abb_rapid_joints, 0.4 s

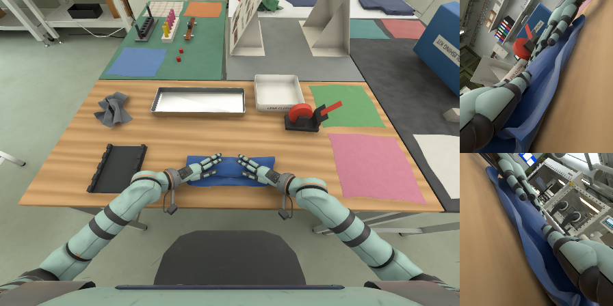R joints 2 36 -32 124 43 -42 4, 367 -85 789, 28 31 -91, 61 68 41, 25, tips 46 87 63, 23 121 81, 4 129 85. L joints 4 36 -29 121 55 -44 -6, 376 89 789, 25 -33 -91, -56 72 -41, 26, tips 47 -87 62, 22 -121 80, 4 -129 86. Torso joints 239. Base. Head 0 52. Camera 132 0 1349, 51 0 -86, 0 -100 0
T_ROB_R: MoveAbsJ [2.4,35.8,-32.0,123.7,43.4,-42.0,4.2], vmax, fine, tool0;
T_ROB_R: g_MoveTo 25.1;
T_ROB_R: Set_thumb [46.2,87.4,62.6];
T_ROB_R: Set_index [22.8,121.1,81.1];
T_ROB_R: Set_middle [4.1,129.2,85.5];
T_ROB_L: MoveAbsJ [4.1,35.6,-29.4,121.0,55.3,-43.5,-6.0], vmax, fine, tool0;
T_ROB_L: g_MoveTo 25.5;
T_ROB_L: Set_thumb [46.7,-87.1,62.3];
T_ROB_L: Set_index [22.4,-121.4,80.0];
T_ROB_L: Set_middle [3.8,-129.0,85.5];
Set_torso [239.2];
Set_base [0.0,0.0,0.0];
Set_head [0.0,51.6];

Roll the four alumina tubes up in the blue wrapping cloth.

T_ROB_R: MoveAbsJ [2.2,35.9,-32.0,123.9,43.3,-42.0,4.3], vmax, fine, tool0;
T_ROB_R: g_MoveTo 24.6;
T_ROB_R: Set_thumb [47.1,87.4,63.2];
T_ROB_R: Set_index [22.9,120.2,82.0];
T_ROB_R: Set_middle [4.0,129.1,85.6];
T_ROB_L: MoveAbsJ [3.8,35.6,-29.5,121.3,55.1,-43.7,-5.9], vmax, fine, tool0;
T_ROB_L: g_MoveTo 24.7;
T_ROB_L: Set_thumb [46.7,-87.1,62.2];
T_ROB_L: Set_index [22.4,-119.4,82.5];
T_ROB_L: Set_middle [3.7,-128.8,85.7];
Set_base [0.0,-0.1,0.0];
